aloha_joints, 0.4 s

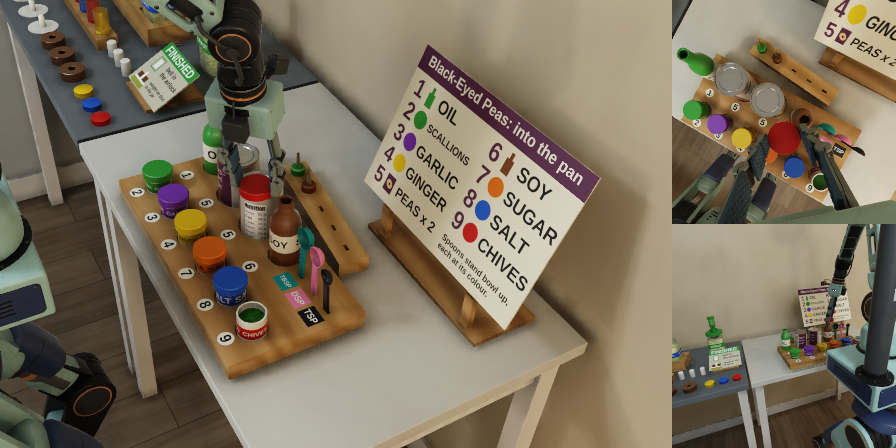R joints -4 9 -21 123 19 44 -73, 433 -59 199, 15 14 -98, 69 -72 1, 52. Torso joints 352. Base. Camera 21 -940 951, 41 64 -65, 86 -50 5
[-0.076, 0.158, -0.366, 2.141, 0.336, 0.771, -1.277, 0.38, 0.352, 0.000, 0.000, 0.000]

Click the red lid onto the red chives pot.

[0.085, 0.224, -0.481, 2.212, 0.459, 0.726, -1.674, 0.29, 0.353, 0.000, 0.000, 0.000]
